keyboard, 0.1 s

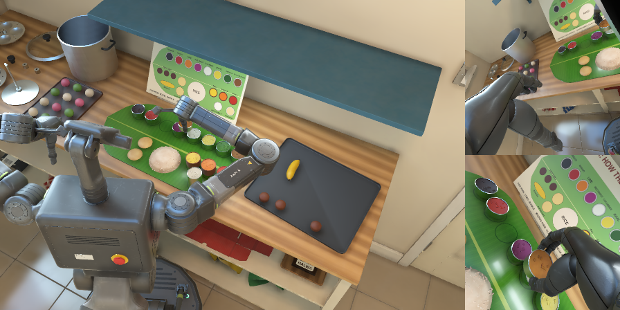R -149 1205 1054, 0 100 0, -6 0 100, 48, tips 16 15 124, 24 78 125, 6 78 125, -10 43 56, -22 41 51. L -491 983 766, 0 100 0, -5 0 -100, 96, tips 15 12 123, 21 -106 124, 4 -106 125, -13 -107 122, -28 -104 102. Base. Camera 1307, 2 80 60, 100 -3 0

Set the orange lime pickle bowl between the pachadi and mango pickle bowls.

R> a18 f5 w14 x15
